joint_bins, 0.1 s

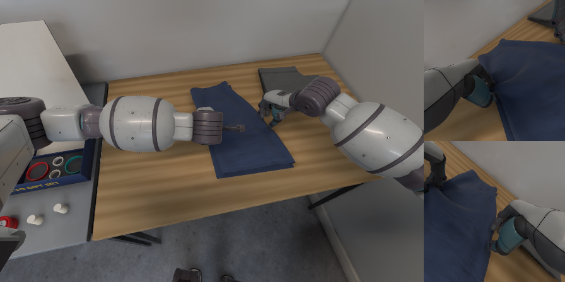R joints 63 46 -56 110 43 -61 25, 686 -124 47, 0 0 -100, 86 51 0, 33, tips 21 32 153, 30 85 155, 6 85 155. L joints 77 42 -87 122 18 -95 102, 596 101 22, 5 2 -100, -93 -37 -5, 0, tips 22 -54 151, 28 -75 154, 6 -69 153. Torso joints 479. Base. Head 10 58. Camera 183 12 646, 52 9 -85, 17 -98 0

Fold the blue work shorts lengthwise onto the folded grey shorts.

128 127 128 129 127 127 129 110 128 126 128 128 130 128 128 130 128 128 128 128 128 128 128 128 0 128 128 128 128 128 128 128 128 128 128 128 128 128 128 128
